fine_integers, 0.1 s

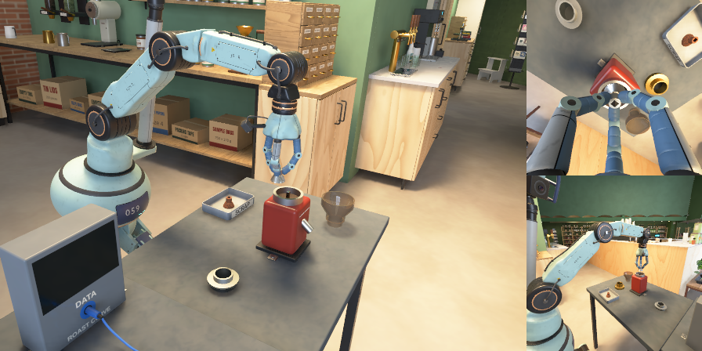R 592 -16 237, -1 -1 -100, -22 97 -1, 12, tips 0 -14 145, 13 7 145, -12 7 145. Base. Camera 1003 -848 626, -44 80 -40, 86 50 5
59223,-1633,23661,3548,-31155,98,1231,0,-1369,14506,1313,738,14537,-1190,681,14546,0,0,0

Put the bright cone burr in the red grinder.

61178,313,23461,3556,-31200,47,837,0,607,13325,-1279,-667,12644,1396,-812,12650,-15,17,1
